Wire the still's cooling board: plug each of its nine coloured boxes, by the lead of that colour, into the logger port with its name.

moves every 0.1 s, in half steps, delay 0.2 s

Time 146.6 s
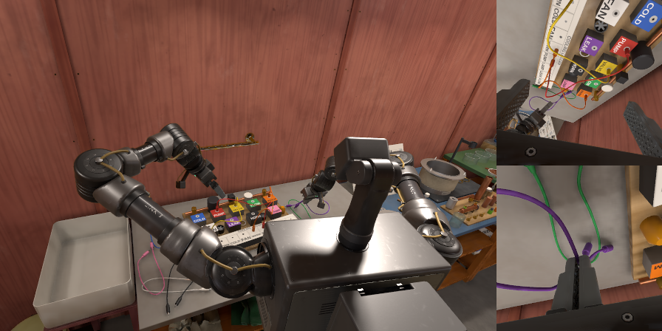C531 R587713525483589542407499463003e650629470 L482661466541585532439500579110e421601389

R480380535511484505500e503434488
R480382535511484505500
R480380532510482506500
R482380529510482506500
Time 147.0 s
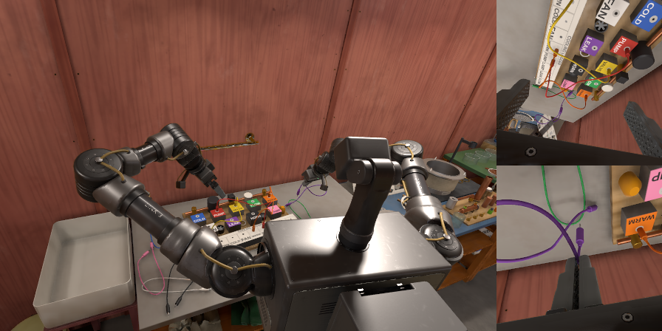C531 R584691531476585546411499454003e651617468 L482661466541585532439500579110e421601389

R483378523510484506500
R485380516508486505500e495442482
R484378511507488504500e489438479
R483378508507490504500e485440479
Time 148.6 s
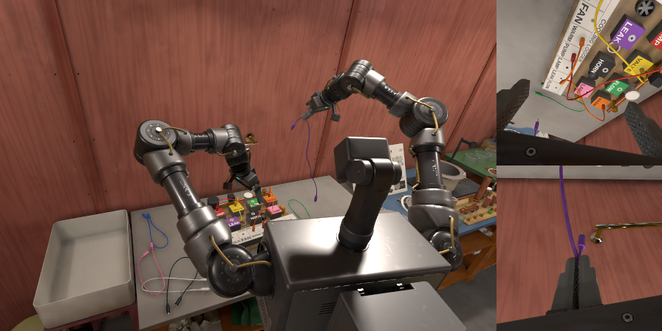C531 R566605522460576550422500437003e638573449 L519669471528593524433501575110e447592417

R458468438 L607514548496498507500e621504560
R461478445 L595508560e610508546
R465486450 L574504559
R468488454e489478476 L555502549
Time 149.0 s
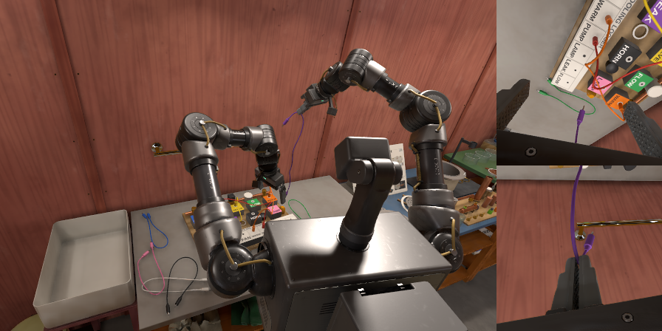C531 R558596509460577550422500437003e633566443 L540673478522596520432500573110e471591431

R472490461e492478476 L539498539
R478492467e493480477 L534498536
R488496481 L534498533
L533500530
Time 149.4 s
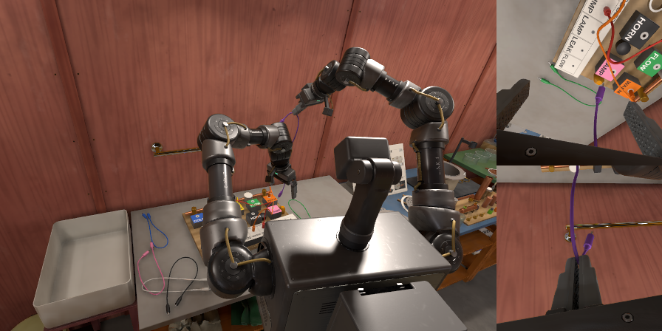C531 R552594501460577550422500437003e631563439 L551673488522596520432500573110e486593437

L532500532
L531500529
L520498520
hold
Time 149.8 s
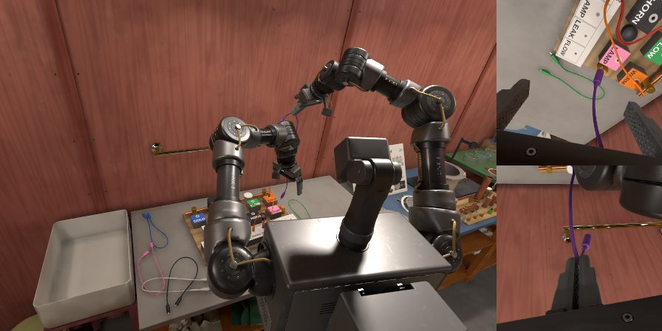C531 R551594500460577550422500437003e630561437 L558673494522596520432500573110e495595439

hold
hold
L500500500
hold
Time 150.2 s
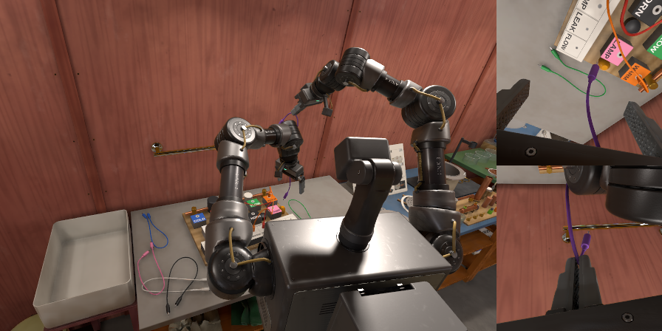C531 R551594500460577550422500437003e630561437 L559673495522596520432500573110e499595439

hold
hold
hold
hold
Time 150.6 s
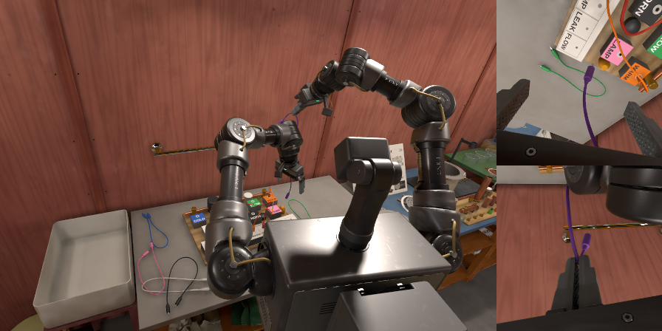C531 R551594500460577550422500437003e630561437 L560673495522595520432500573110e499595439

hold
hold
hold
hold
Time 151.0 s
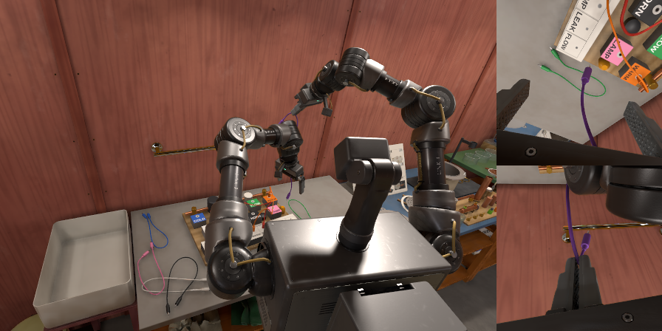C531 R551594500460577550422500437003e630561437 L559673495522595520432500573110e499595439

hold
hold
hold
hold
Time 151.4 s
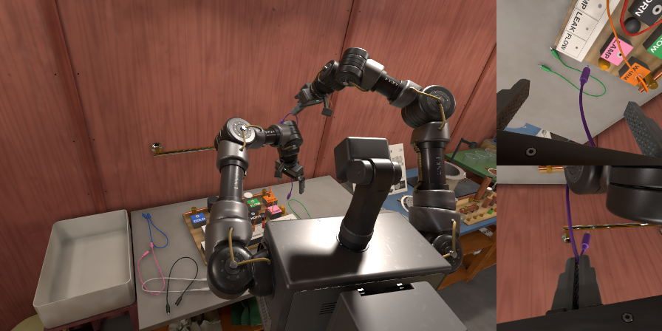C531 R551594500460577550422500437003e630561437 L559673495522595520432500573110e499595439

hold
L503524507507498493460
L508548514514498485460
L509566520517500480460
L509566523517500480500e454558516
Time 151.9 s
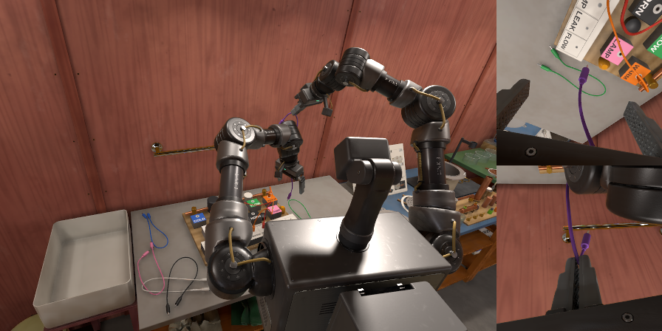C531 R551594500460577550422500437003e630561437 L560674496523595522432500573110e498596440

L510560518516500482461
L510548514515500484500
L507526507511500490500
L502510504
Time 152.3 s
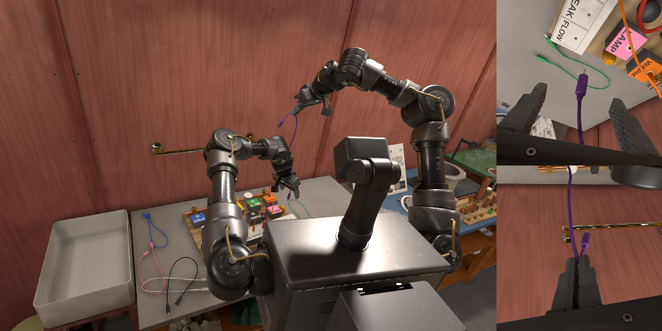C531 R551594500460577550422500437003e630561437 L562688500535588533432500573059e487610444

hold
hold
hold
hold
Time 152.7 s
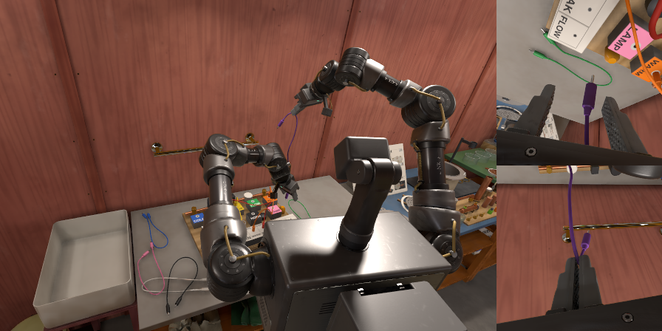C531 R551594500460577550422500437003e630561437 L562690501538585536431500573056e486612444

hold
hold
hold
L500498500500500500460
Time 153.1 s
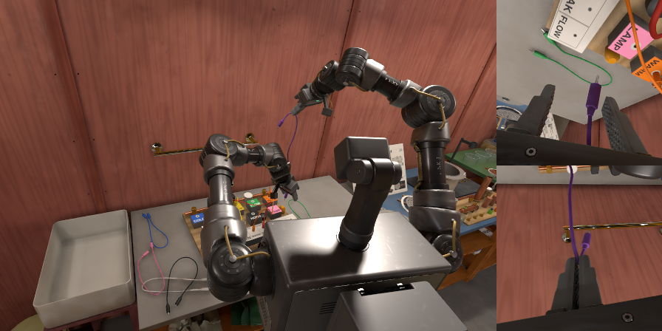C531 R551594500460577550422500437003e630561437 L562690501538585536431500573056e486612444

L500498500500500500460
L500500500500500500460
L500500500500500500464
hold
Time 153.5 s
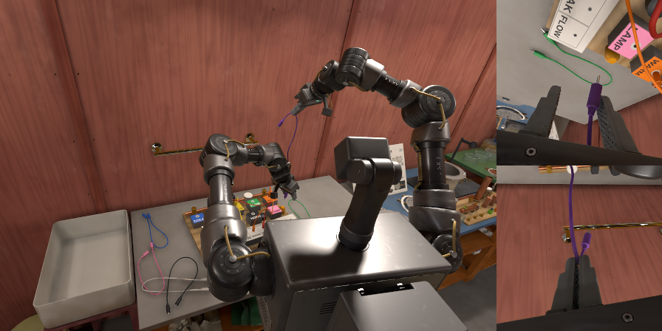C531 R551594500460577550422500437003e630561437 L562690501538585536431500573036e486612444

hold
hold
hold
R504530500 L492510486506500494500
R509562501 L485524474510500488500
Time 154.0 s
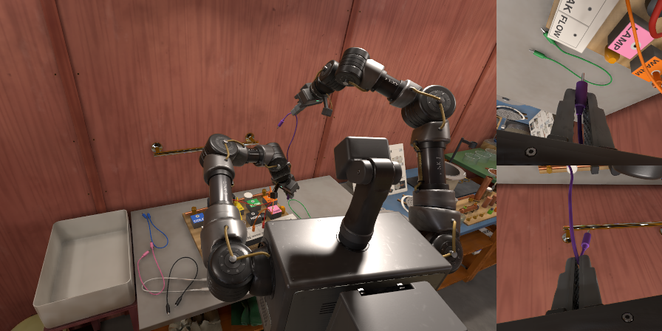C531 R551594500460577550422500437003e630561437 L562690501538585536431500573011e486612444

R512592503 L481550467512500484500
R508600503e541542540 L485566474510500488500e450558497
R506608502e532544539 L491578485507500493500e473560502
R506602499e525542535 L497574493e492554505
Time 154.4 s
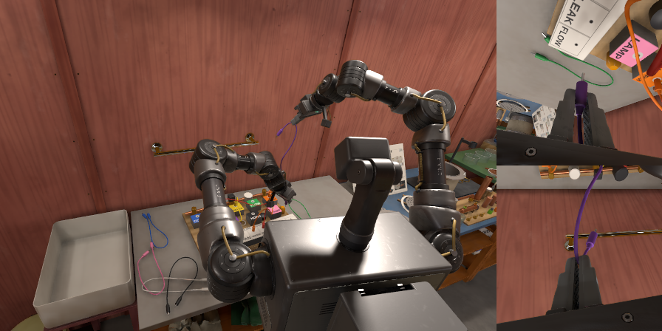C531 R552606500460576550422500437003e635566442 L560696496544580541431500573011e478617443

R506582499e517536530 L499562497e500546504
R501562498 L499548497
R499534497 L500526500
hold
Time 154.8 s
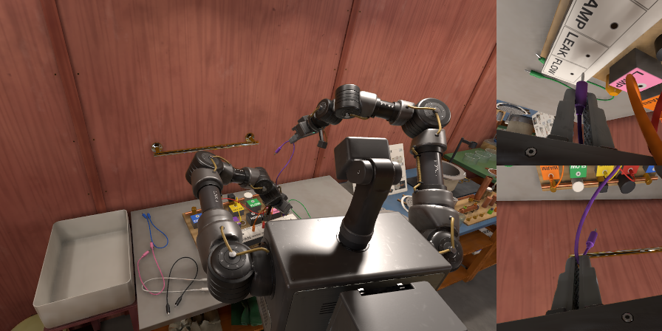C531 R554625500460577550422500437003e640574449 L559710495545578543431500573011e475627444

hold
hold
hold
hold
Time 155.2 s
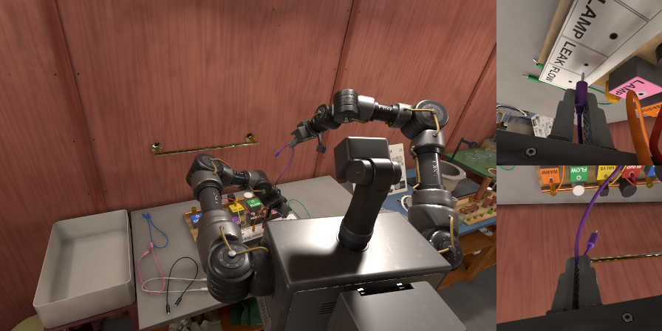C531 R553627500460577550422500437003e641576451 L559712495545578543431500573011e475630444

L498502499
L498510499
L500520500
L499526502
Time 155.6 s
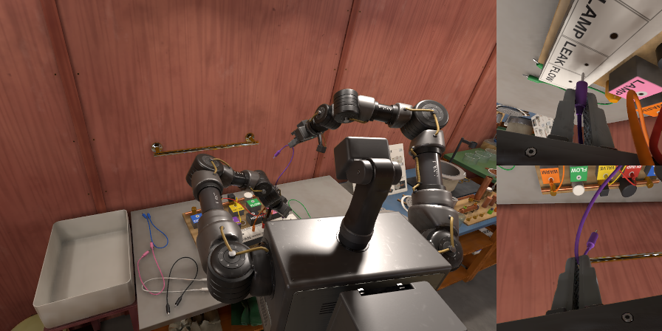C531 R553627500460577550422500437003e641576451 L559713495545578543431500573011e475631444

L500528500
L500524500
L501526498
L501526498
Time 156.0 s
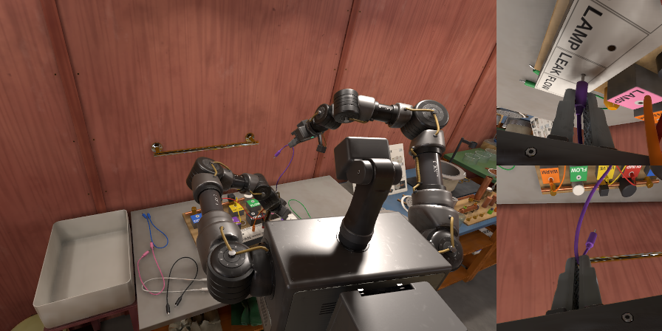C531 R553627500460577550422500437003e641576451 L559716496545578543431499573011e476633444

L501526498
L501530498
L501534498
L501536498
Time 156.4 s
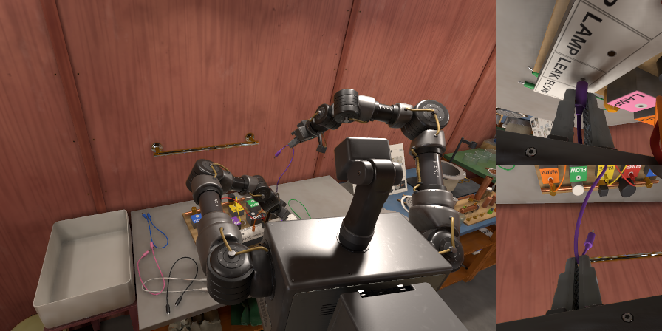C531 R553627499460576550422500437003e641576451 L559717495546577544431499573011e476635444

L501536498
L501534498
L501532498
hold
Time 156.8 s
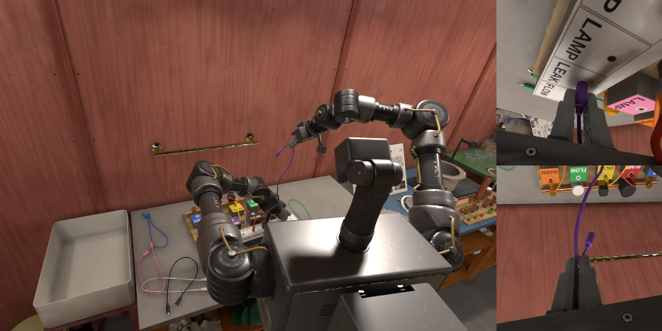C531 R553627499460576550422500437003e641576451 L559719495546577544431499572011e475636444

hold
hold
L501518498494502501529
L501508498
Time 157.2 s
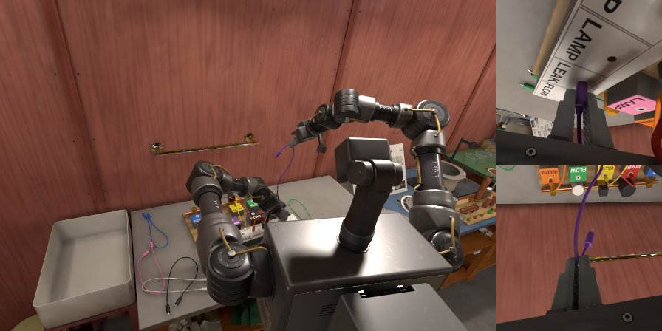C531 R553627499460576550422500437003e641576451 L559719495546577545431499572011e475637444

L502502501
hold
hold
hold
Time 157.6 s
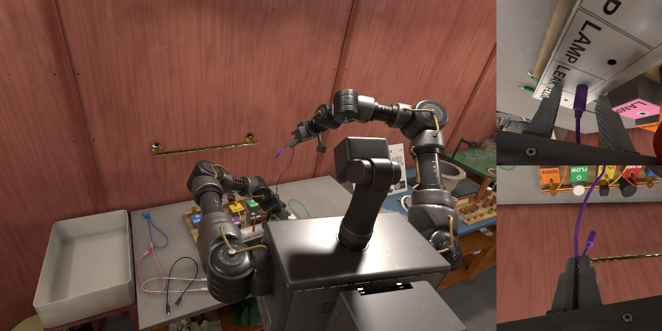C531 R553628500460577550422500437003e641576451 L559720496546578542432500573040e476636444

hold
hold
hold
hold
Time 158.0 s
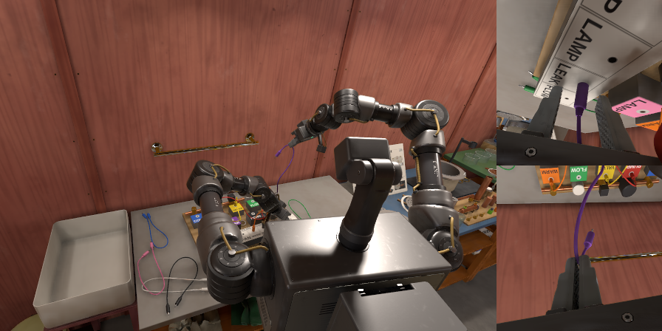C531 R553627500460577550422500437003e641576451 L559719495546578542432500573040e476636444

hold
L491466492501500498506
L482430484e475442491
L480396483502502501500e469418485
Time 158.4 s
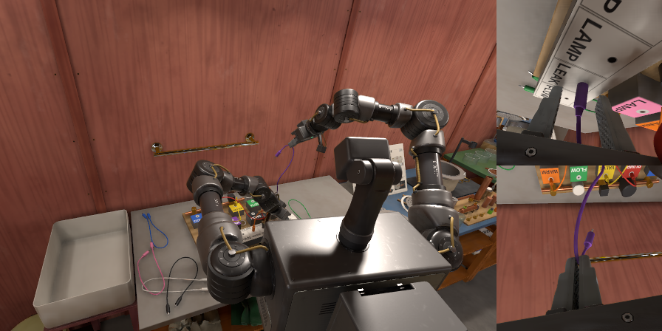C531 R553627500460577550422500437003e641576451 L559719495546578542432500573040e476636444

L485388483501504503500e477412483
L488380490498506503500e484410480
L483382497497510505500e484410476
L461394506496516510500e476420471
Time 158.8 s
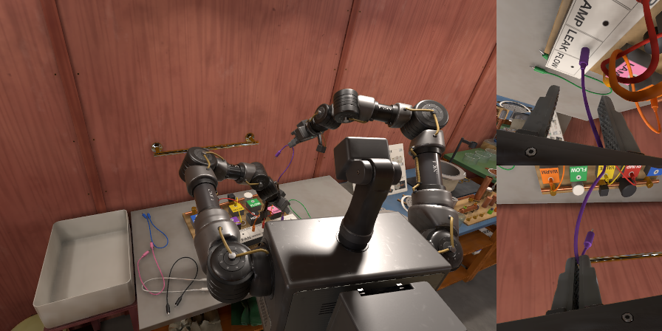C531 R553627500460577550422500437003e641576451 L555699492546578542433499574046e470623442

R497502501500498500500 L437410514497522512500e467430465
R487510501503490507500 L413426521499526513500e461444464
R477522502509482513500 L400434524498530515500e464450463
R472532503513476517500 L396442527498530515500e474454467
